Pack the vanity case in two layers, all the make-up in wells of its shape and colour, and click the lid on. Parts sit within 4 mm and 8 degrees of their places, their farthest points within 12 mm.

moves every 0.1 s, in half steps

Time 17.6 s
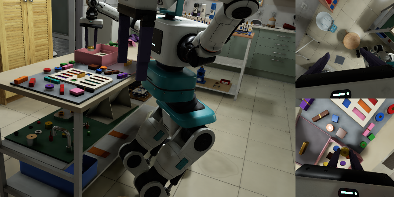C523 R426601662499600500400499496038e493562682 L494553408500600500462500593128e561506436

R559498591e575494512
R559496591e576482508
R557496589e574468506
R550498578e564464503
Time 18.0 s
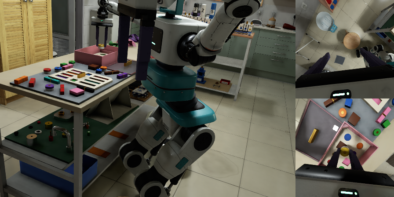C523 R439601682500600500400500496038e510558684 L494553408500600500462500593128e561505436

R543500566e552464496
R534512555e544466496
R527526544e537474495
R520544532e531478494
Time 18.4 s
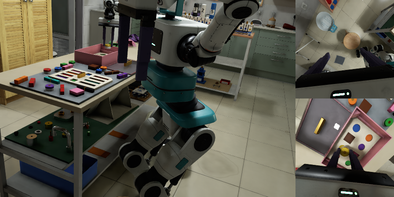C523 R447603694500600500400500496038e520551683 L494552408500600500462500593128e561505436

R516558523e524494496
R509560515
R504552506
R502538502
